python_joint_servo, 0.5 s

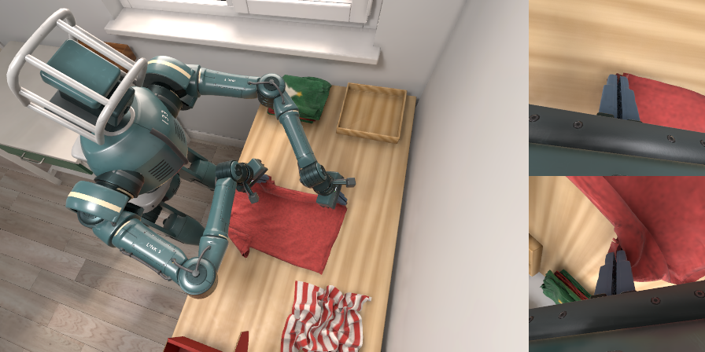R joints 83 18 -98 118 -122 66 145, 365 71 97, 27 38 -89, -55 -69 -46, 2. L joints 80 14 -98 67 -122 65 57, 638 75 45, 48 6 -88, -7 -99 -11, 3. Torso joints 356. Base. Camera 627 -311 1045, -25 37 -89, 94 29 -14
right.servo_j([1.457, 0.308, -1.708, 2.063, -2.125, 1.154, 2.536])
right.gripper.move(0.002)
left.servo_j([1.402, 0.250, -1.710, 1.168, -2.137, 1.128, 1.003])
left.gripper.move(0.003)
torso.move(0.356)
base.move(0.000, 0.000, 0.000)

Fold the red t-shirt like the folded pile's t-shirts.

right.servo_j([1.399, 0.409, -1.761, 2.146, -2.166, 1.184, 2.688])
right.gripper.move(0.001)
left.servo_j([1.416, 0.013, -1.825, 0.967, -2.214, 1.304, 0.985])
left.gripper.move(0.000)
torso.move(0.357)
